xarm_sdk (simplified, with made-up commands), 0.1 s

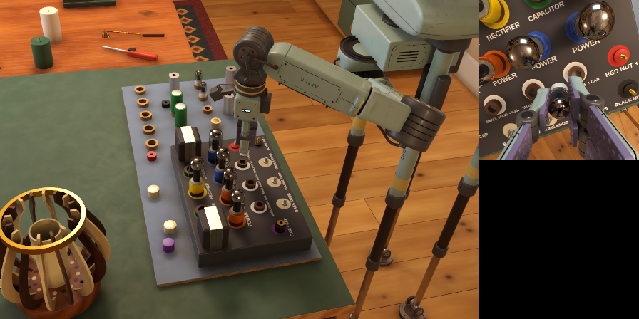R 577 172 151, 0 -1 -100, -38 -92 1, 18. Base. Camera 881 1125 952, -22 -73 -65, -97 24 6
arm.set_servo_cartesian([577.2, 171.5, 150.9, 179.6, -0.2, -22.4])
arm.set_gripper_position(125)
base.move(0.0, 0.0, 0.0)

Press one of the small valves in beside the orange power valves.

arm.set_servo_cartesian([573.4, 226.9, 150.9, 180.0, 0.0, -22.4])
arm.set_gripper_position(2)
base.move(-0.1, -0.1, 0.0)
